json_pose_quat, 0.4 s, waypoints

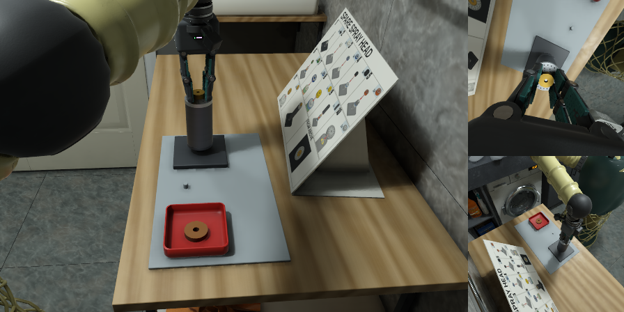R 643 243 172, 0 1 -100, -99 -12 0, 24. Camera 644 -502 540, 8 80 -59, 100 -9 2
{"arm": {"position": [0.643, 0.243, 0.172], "rotation": [0.004, -0.749, 0.662, 0.004], "gripper": 0.024}}

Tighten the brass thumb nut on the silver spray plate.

{"arm": {"rotation": [-0.001, -0.387, 0.922, 0.003], "gripper": 0.015}}
